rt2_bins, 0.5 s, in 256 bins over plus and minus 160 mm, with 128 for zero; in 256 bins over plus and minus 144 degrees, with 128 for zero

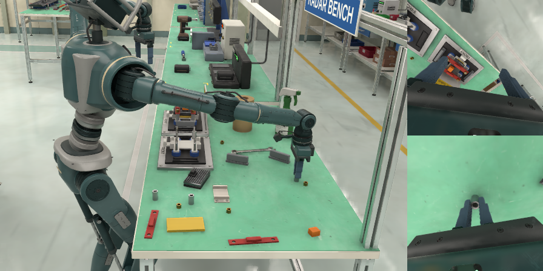R 565 -509 882, 0 0 -100, 53 85 0, 16. L 328 256 1162, 0 0 -100, 0 100 0, 110. Base. Camera -505 -1509 1619, 51 77 -39, 84 -54 3

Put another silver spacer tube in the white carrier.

0 123 136 160 128 128 128 255 128 128 128 128 128 128 0 128 128 128
